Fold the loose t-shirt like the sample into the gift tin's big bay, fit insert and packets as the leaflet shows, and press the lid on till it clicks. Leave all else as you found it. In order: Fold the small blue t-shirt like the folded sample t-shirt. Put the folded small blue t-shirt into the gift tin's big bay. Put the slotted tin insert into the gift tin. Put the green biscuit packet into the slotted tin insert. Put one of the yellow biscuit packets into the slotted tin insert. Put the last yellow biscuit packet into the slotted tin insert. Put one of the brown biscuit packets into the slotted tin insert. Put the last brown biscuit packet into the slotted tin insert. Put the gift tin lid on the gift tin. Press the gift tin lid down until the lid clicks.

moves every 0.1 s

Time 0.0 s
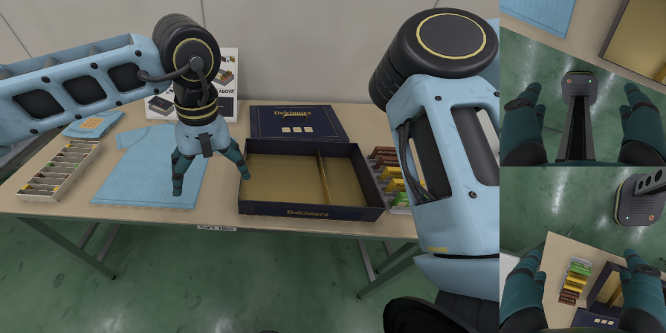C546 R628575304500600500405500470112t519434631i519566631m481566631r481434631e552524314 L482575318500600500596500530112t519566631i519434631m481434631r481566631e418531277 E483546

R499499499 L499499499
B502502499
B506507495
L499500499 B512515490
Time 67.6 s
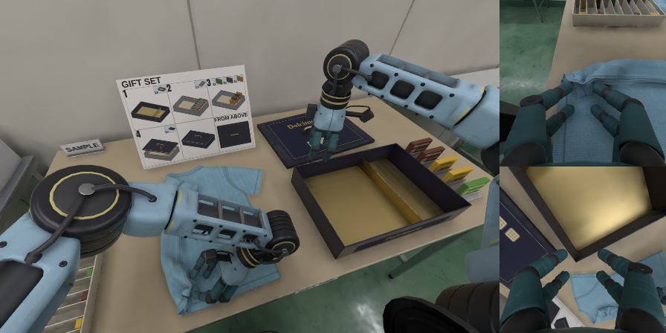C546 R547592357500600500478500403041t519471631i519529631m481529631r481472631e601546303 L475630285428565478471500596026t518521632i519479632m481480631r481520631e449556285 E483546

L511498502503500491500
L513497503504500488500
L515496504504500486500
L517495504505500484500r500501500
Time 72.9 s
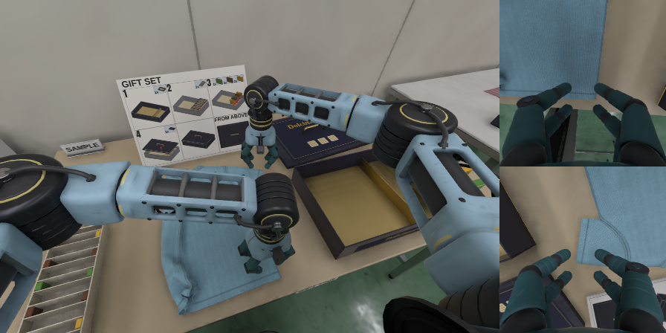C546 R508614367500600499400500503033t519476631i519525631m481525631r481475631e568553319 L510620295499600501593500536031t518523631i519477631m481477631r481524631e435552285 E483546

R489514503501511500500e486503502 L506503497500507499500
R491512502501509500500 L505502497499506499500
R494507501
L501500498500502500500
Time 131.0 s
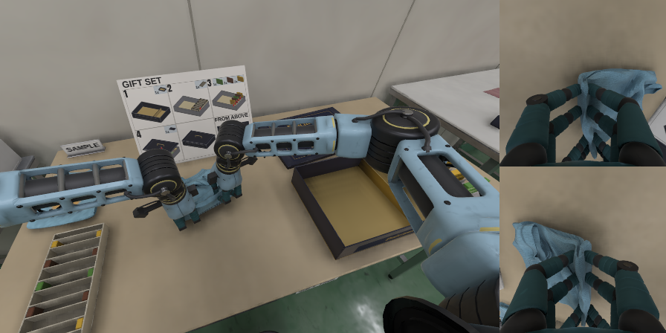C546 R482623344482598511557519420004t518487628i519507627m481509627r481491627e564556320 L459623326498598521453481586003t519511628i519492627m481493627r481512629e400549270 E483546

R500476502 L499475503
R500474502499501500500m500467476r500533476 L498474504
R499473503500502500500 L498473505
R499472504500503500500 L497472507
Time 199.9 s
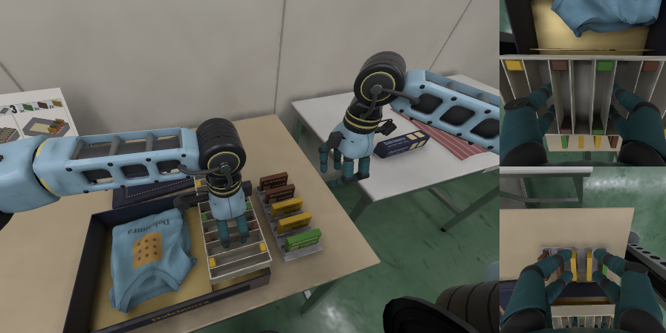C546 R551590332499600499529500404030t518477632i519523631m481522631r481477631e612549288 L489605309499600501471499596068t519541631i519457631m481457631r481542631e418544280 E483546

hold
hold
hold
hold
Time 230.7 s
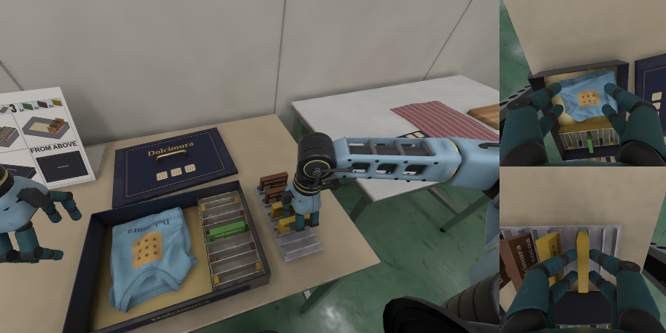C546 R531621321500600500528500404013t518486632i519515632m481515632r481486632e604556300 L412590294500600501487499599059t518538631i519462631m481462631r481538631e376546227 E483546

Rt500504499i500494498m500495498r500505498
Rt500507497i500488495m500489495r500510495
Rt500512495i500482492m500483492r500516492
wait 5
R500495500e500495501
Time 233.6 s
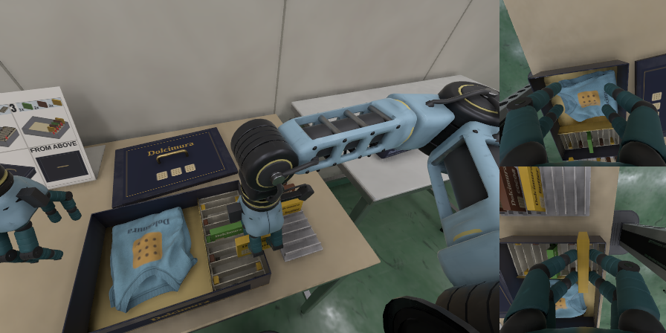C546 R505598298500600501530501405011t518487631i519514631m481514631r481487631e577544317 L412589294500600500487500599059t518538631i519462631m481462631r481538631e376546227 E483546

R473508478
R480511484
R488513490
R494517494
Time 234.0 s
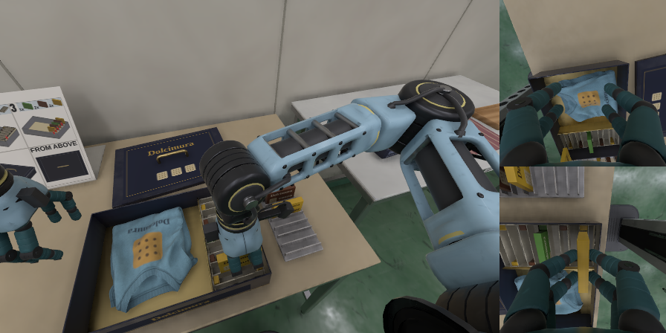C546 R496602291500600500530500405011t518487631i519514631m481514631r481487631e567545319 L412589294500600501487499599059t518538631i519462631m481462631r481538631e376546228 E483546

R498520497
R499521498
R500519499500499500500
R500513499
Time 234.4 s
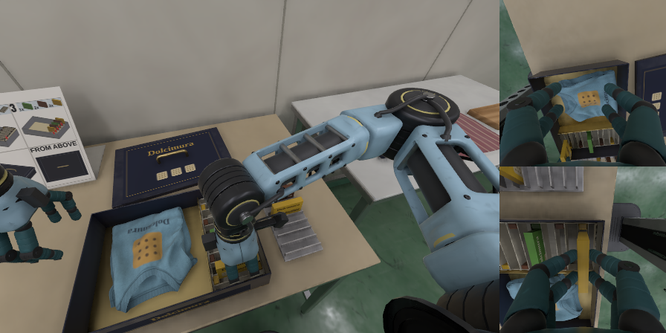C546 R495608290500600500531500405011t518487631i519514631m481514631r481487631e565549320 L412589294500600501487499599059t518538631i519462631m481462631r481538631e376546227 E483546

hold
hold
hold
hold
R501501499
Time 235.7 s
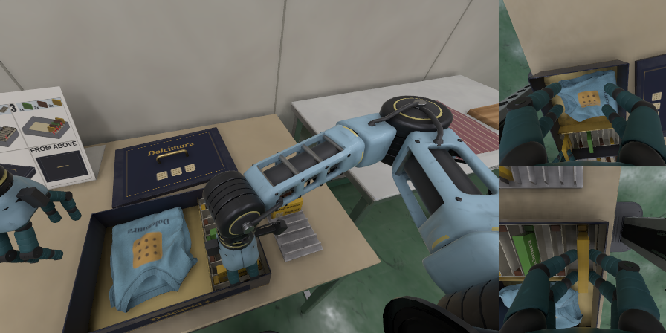C546 R495614290500600500530500405011t518487631i519514631m481514631r481487631e565552320 L412589294500600501487499599059t518538631i519462631m481462631r481538631e376546227 E483546

R501507499
R501507500
R501507500
R501506500
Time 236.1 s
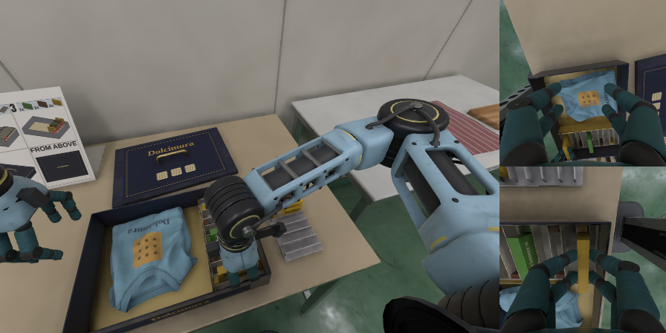C546 R495616290500600500530500405011t518487631i519514631m481514631r481487631e565553320 L412589294500600501487499599059t518538631i519462631m481462631r481538631e376546227 E483546

hold
hold
hold
Rt500508496i500486494m500488495r500512495
Rt500503499i500495498m500495498r500505498
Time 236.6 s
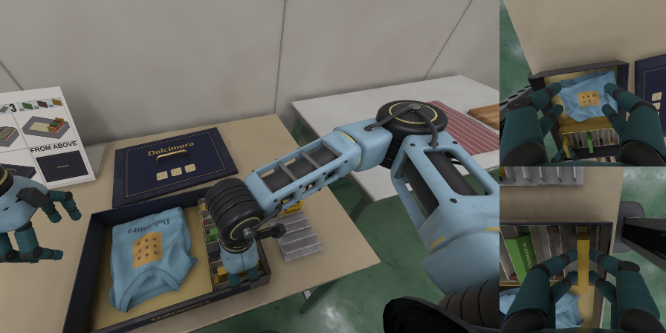C546 R495617290500600500530500405011t518487631i519514631m481514631r481487631e565553320 L412589294500600501487499599059t518538631i519462631m481462631r481538631e376546227 E483546

Rt500499500i500501500m500501500r500499500
Rt500497500i500503500m500503500r500497500
Rt500496500i500504500m500504500r500496500
hold
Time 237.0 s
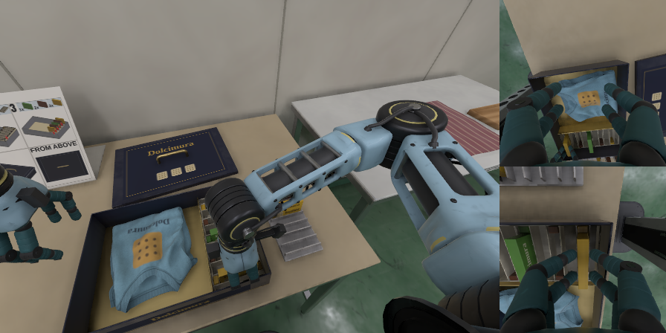C546 R495617290500600500530500405018t518484631i519517631m481517631r481484631e565553320 L412589294500600501487499599059t518538631i519462631m481462631r481538631e376546227 E483546

Rt500497500i500502500m500501500
hold
Rr500499500
hold
Rm500501500
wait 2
R501492499t500498500i500501500m500502500r500498500
R501484500i500502500
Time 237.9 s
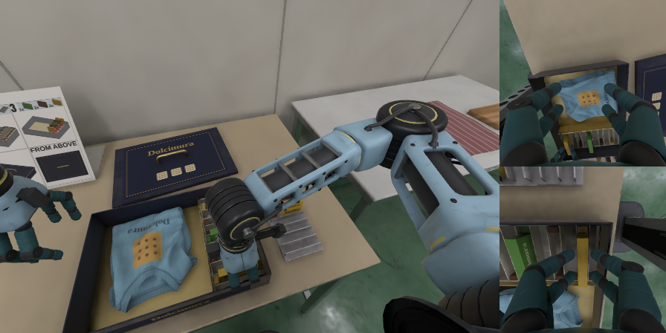C546 R495617290500600500530500405021t518481631i519519631m481519631r481482631e565553320 L412589294500600501487499599059t518538631i519462631m481462631r481538631e376546227 E483546

R504480504r500498500
R508481510
R517484522501500499500
R524488533e534490492
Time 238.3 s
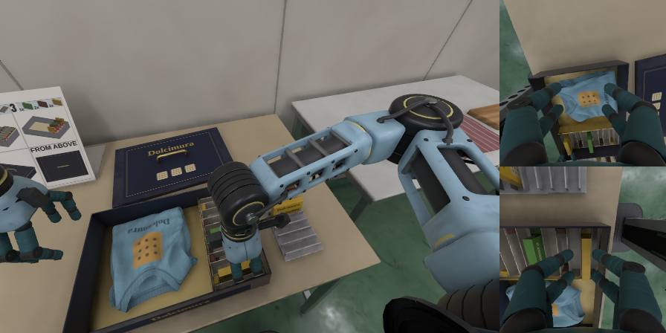C546 R497611293500600500530500405025t518480631i519520631m481520631r481480631e569550319 L412589294500600501487499599059t518538631i519462631m481462631r481538631e376546227 E483546

R528493542
R528497547
R527499550
R526500552
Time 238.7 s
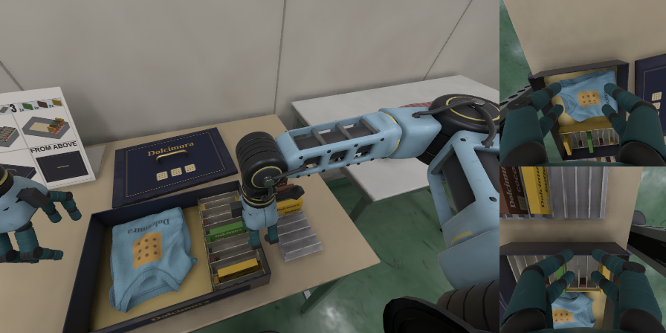C546 R506609308500600500530500405025t518480631i519521631m481520631r481480631e582549315 L412590294500600501487499599059t518538631i519462631m481462631r481538631e376546227 E483546

R526501552
R527502549500501500500
R528502541
R530503532
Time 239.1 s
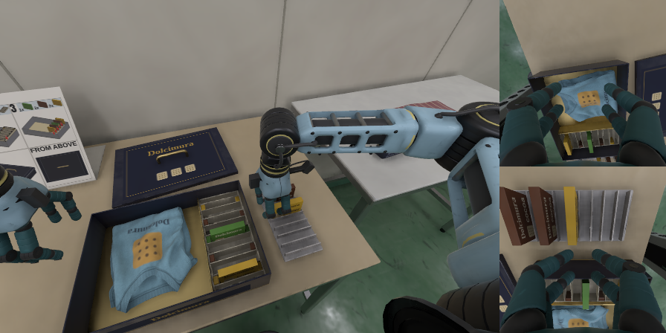C546 R515610325500600499529500404025t518480631i519521631m481520631r481480631e590550311 L412590294500600501487499599059t518538631i519462631m481462631r481538631e376546227 E483546

R530505522
R530508515
R527510510
R522511507
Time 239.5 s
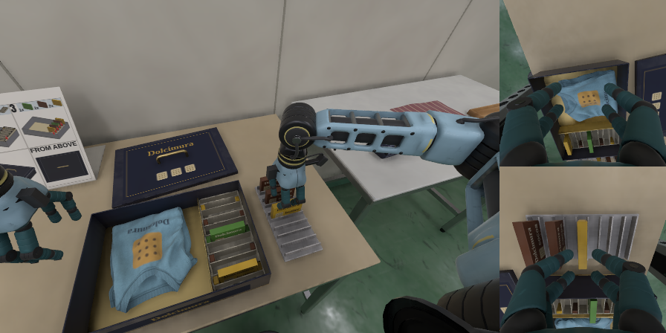C546 R524612332500600500529500404025t518480631i519521631m481520631r481480631e597551307 L412590294500600501487499599059t518538631i519462631m481462631r481538631e376546227 E483546

R514508504
hold
hold
R501500499
hold
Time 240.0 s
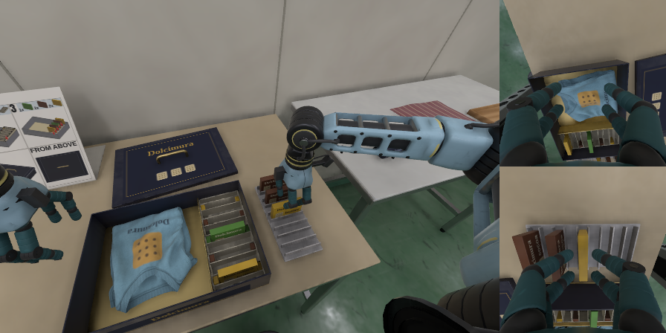C546 R528614333500600500529500404025t518480631i519521631m481520631r481480631e599552305 L412590294500600501487500599059t518538631i519462631m481462631r481538631e376546227 E483546

hold
R500501499
R500503499
R500505499
R500506499
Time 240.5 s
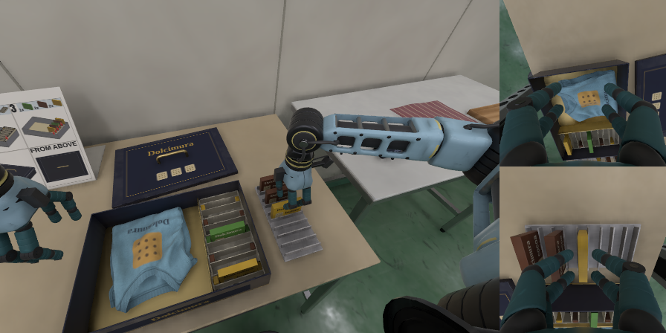C546 R528615333500600500529500404025t518480631i519521631m481520631r481480631e599552305 L412590294500600501487499599059t518538631i519462631m481462631r481538631e376546227 E483546

R501507499
R501507499501501500500
R501507499
R500507499
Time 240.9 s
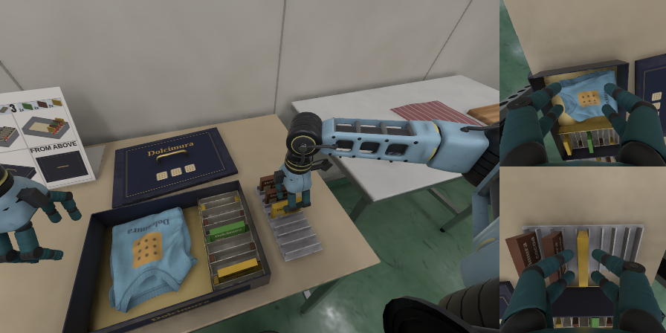C546 R528617333500600500529500404025t518480631i519521631m481520631r481480631e599553305 L412590294500600501487499599059t518538631i519462631m481462631r481538631e376546227 E483546

R500507499500500500500
R500507499
R500506499
R500504499
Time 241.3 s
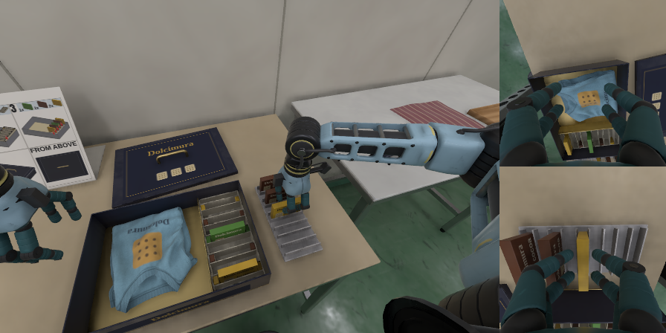C546 R528620333500600501528500404025t518480631i519521631m481520631r481480631e599554305 L412590294500600501487499599059t518538631i519462631m481462631r481538631e376546227 E483546

hold
hold
hold
Rt500505500i500495500m500496500r500505500
hold
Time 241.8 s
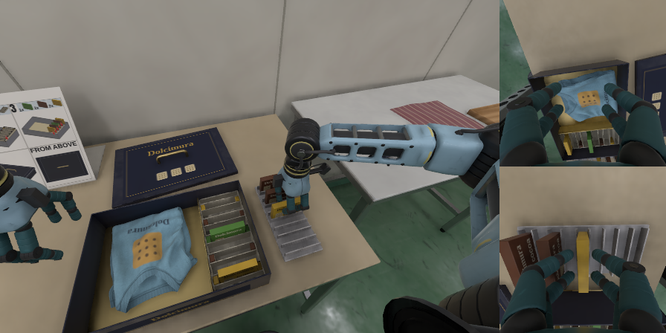C546 R528621333500600501528500404024t518480631i519520631m481520631r481480631e599554306 L412590294500600501487499599059t518538631i519462631m481462631r481538631e376546227 E483546

Rt500505500i500495500m500496500
Rt500505500i500495500m500496500r500505500
Rt500505500i500495500m500496500r500505500
Rt500501500i500497500m500496500r500505500
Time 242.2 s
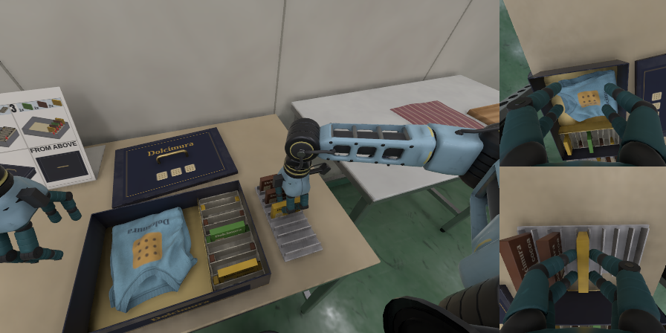C546 R528621333500600501528500404013t518486632i519515632m481516631r481486631e599554306 L412590294500600501487499599059t518538631i519462631m481462631r481538631e376546227 E483546

Rt500502499i500496498m500497499r500503499
Rt500506497i500489495m500491496r500509496
Rt500511495i500484492m500485493r500514493
Rt500511495i500483492m500484493r500516492
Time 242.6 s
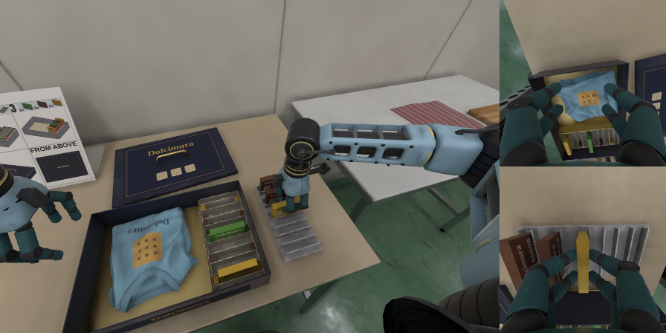C546 R528621333500600501528500404011t518487631i519514631m481514630r481487631e599554306 L412590294500600501487500599059t518538631i519462631m481462631r481538631e376546227 E483546

Ri500484493r500515493
Rt500510496
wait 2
R501495499
R501489499
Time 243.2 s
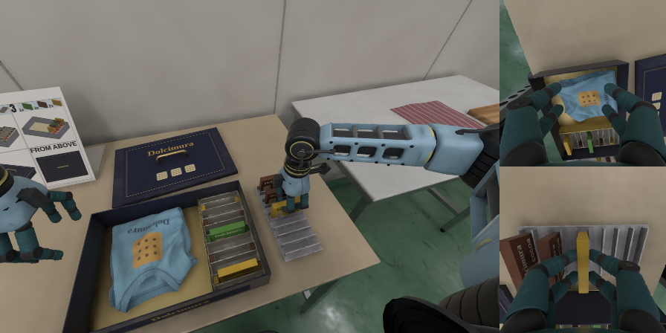C546 R528620333500600501528501404010t518487630i519514631m481514630r481487630e599554305 L412590294500600501487500599059t518538631i519462631m481462631r481538631e376546227 E483546

R501483499e500492501
R500479499e499490500
R500475500
R499472499
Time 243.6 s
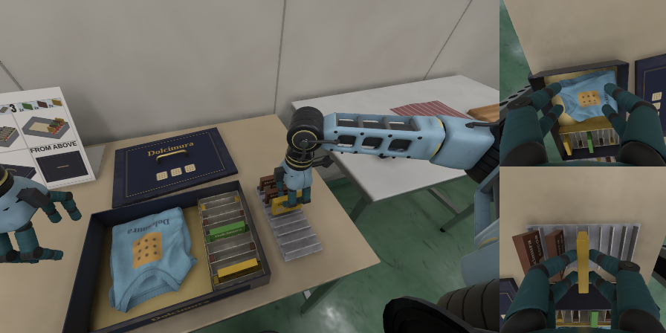C546 R528614333500600501528501404010t518487630i519514631m481514630r481487630e599551305 L412590294500600500487500599059t518538631i519462631m481462631r481538631e376546227 E483546

R496468499
R493466498
R489470498
R485477498
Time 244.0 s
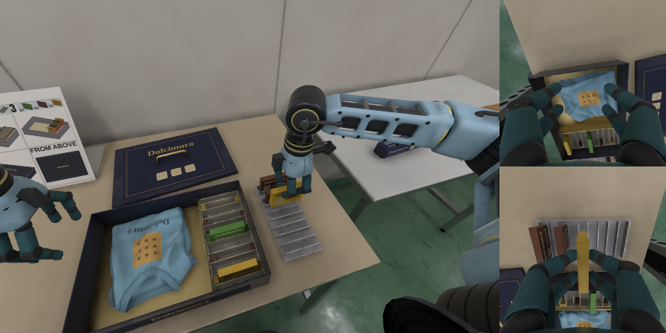C546 R525603332500600501528501404010t518487630i519514631m481514630r481487630e598548306 L412589294500600501487499599059t518538631i519462631m481462631r481538631e376546227 E483546

R479484500
R473489502
R465492505
R460494507
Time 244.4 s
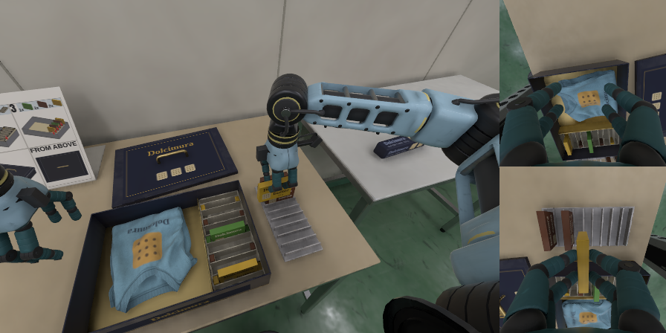C546 R517599333500600500528500404010t518487630i519514631m481514630r481487630e590546311 L412589294500600501487499599059t518538631i519462631m481462631r481538631e376546227 E483546

R455495508500499500500
R454496508
R455497507e455496515
R456499505e456496512
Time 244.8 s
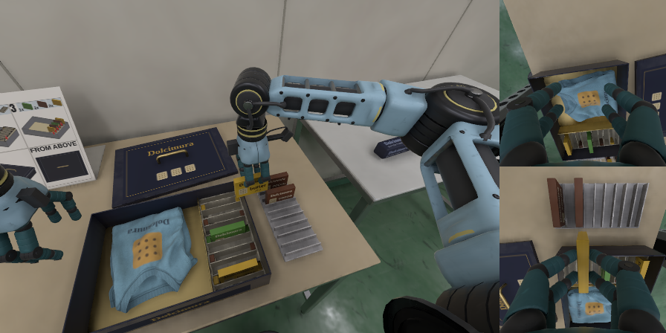C546 R501598336501600500529499404010t518487630i519514631m481514630r481487630e576545317 L412590294500600501487499599059t518538631i519462631m481462631r481538631e376546227 E483546

R457501504e458497509
R457504503e457499507
R461507502500499501500
R466508501
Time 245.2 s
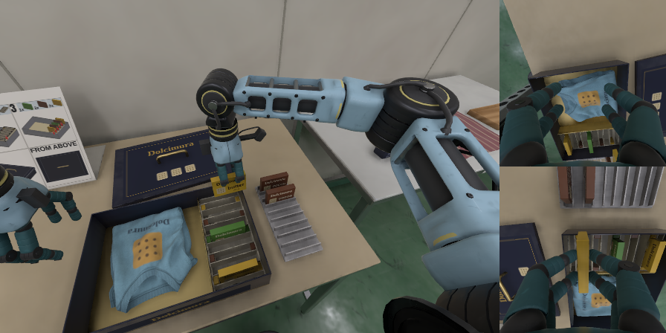C546 R487599338501600499530499404010t518487630i519514631m481514630r481487630e562544320 L412590294500600501487499599059t518538631i519462631m481462631r481538631e376546227 E483546

R476511500
R485513499
R493517499
R496520499
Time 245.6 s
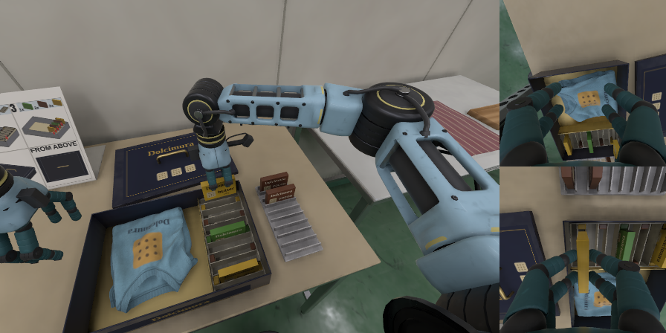C546 R481604338501600499530499405010t518487630i519514631m481514630r481487630e556546320 L412590294500600501487499599059t518538631i519462631m481462631r481538631e376546227 E483546

R499521499
R500519500
R501513499
hold
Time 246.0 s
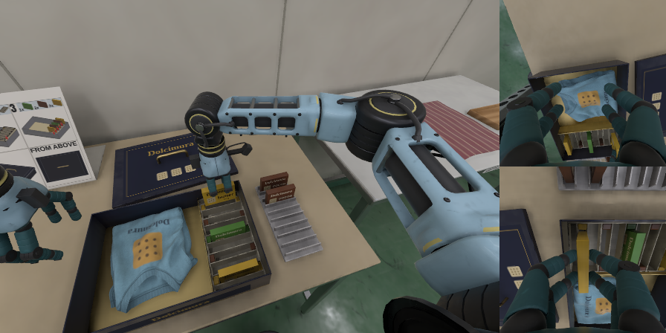C546 R480610338500600499530499405010t518487630i519514631m481514630r481487630e555549320 L412590294500600501487499599059t518538631i519462631m481462631r481538631e376546227 E483546

hold
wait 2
R501501500
R501503500501501500500
R501505500
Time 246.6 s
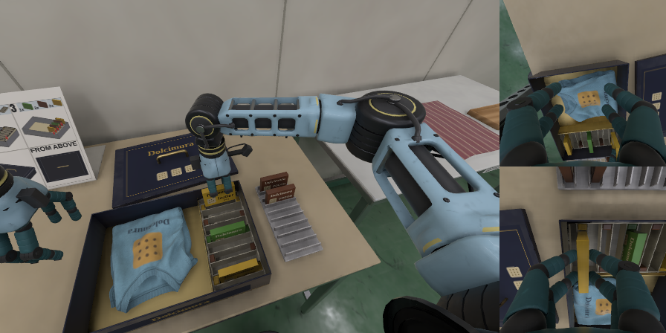C546 R481611338500600500530500405010t518487630i519514631m481514630r481487630e555550320 L412590294500600501487499599059t518538631i519462631m481462631r481538631e376546227 E483546

R501506500
R501507500501501501500
R501507499
R501507499
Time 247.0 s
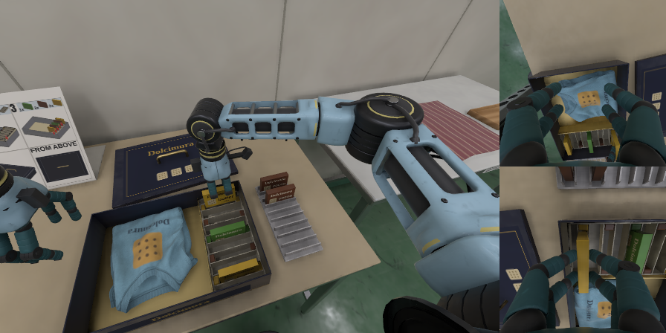C546 R480613338500600501529501404010t518487630i519514631m481514630r481487630e555551320 L412590294500600501487499599059t518538631i519462631m481462631r481538631e376546227 E483546

R501506499500500500500
R501506499
R501507499
R501507499
